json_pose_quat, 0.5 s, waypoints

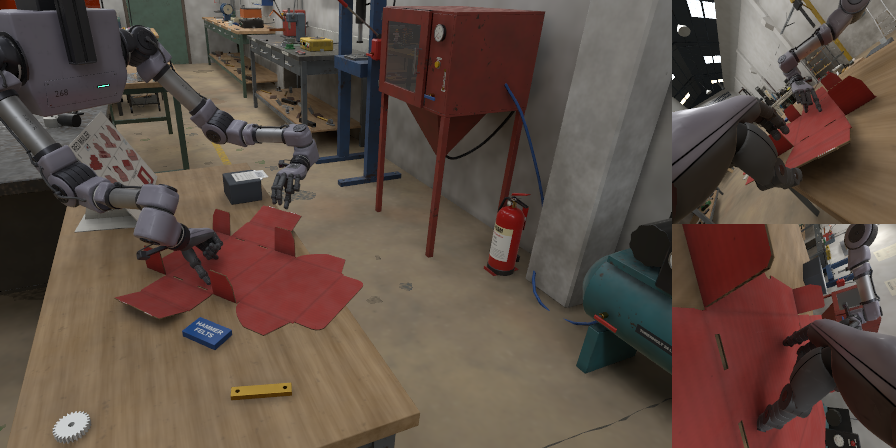R 557 -42 796, 41 29 -86, -53 85 3, 72, tips 15 -12 123, 26 107 124, 5 43 74, -11 40 66, -27 38 59. L 539 274 855, 19 -54 -82, -17 81 -57, 54, tips 15 -12 124, 24 -81 125, 5 -81 126, -11 -40 66, -27 -37 59. Base. Camera 1364 -749 1447, -47 76 -45, 85 53 1
{"right": {"position": [0.557, -0.042, 0.796], "rotation": [0.247, -0.262, 0.929, 0.088], "gripper": 0.072, "thumb": [0.015, -0.012, 0.123], "index": [0.026, 0.107, 0.124], "middle": [0.005, 0.043, 0.074], "ring": [-0.011, 0.040, 0.066], "little": [-0.027, 0.038, 0.059]}, "left": {"position": [0.539, 0.274, 0.855], "rotation": [0.069, -0.109, 0.948, -0.293], "gripper": 0.054, "thumb": [0.015, -0.012, 0.124], "index": [0.024, -0.081, 0.125], "middle": [0.005, -0.081, 0.126], "ring": [-0.011, -0.040, 0.066], "little": [-0.027, -0.037, 0.059]}, "base": [0.000, 0.000, 0.000]}

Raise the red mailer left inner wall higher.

{"right": {"position": [0.551, -0.041, 0.783], "rotation": [0.239, -0.260, 0.931, 0.096], "gripper": 0.069, "thumb": [0.024, -0.008, 0.124], "index": [0.026, 0.110, 0.122], "ring": [-0.011, 0.040, 0.065]}, "left": {"position": [0.535, 0.262, 0.824], "rotation": [0.066, -0.111, 0.939, -0.320]}, "base": [0.000, 0.000, -0.001]}
